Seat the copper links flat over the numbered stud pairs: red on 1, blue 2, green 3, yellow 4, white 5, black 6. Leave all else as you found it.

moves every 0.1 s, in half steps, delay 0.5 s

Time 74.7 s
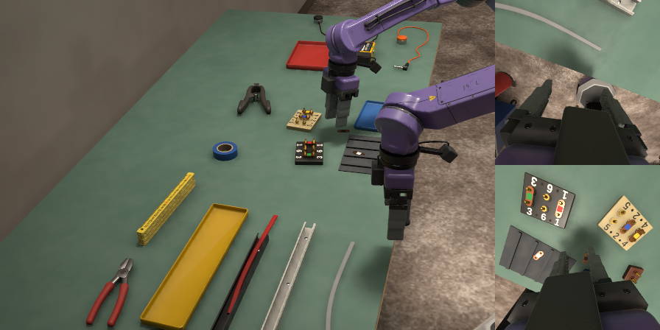C532 R547706614493600495446501584039e629630641 L559693498500600500513500599094e635606481

R522518464507446496500
R512514480504462498500
R506508490502480499500
hold
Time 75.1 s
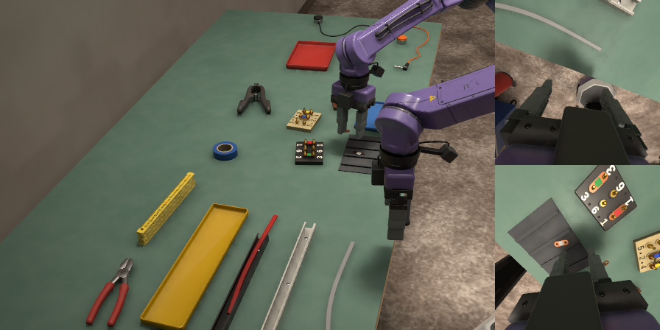C532 R555709601498600497414500552039e628630638 L559693498500600500513500599094e635606481

hold
hold
hold
hold
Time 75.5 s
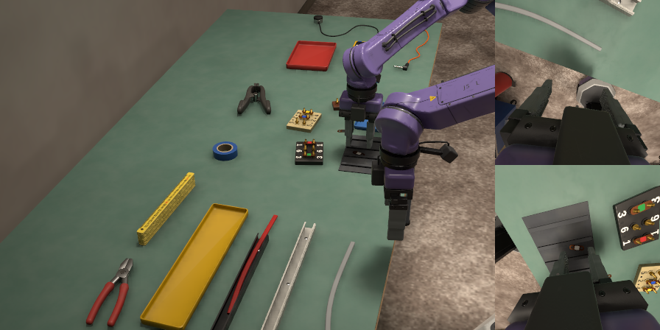C532 R557711596500600500404500528039e627631635 L559693498500600500513500599094e635606481

hold
R499510503500500500497
R498522501
R498530501
R498528501
R498522501
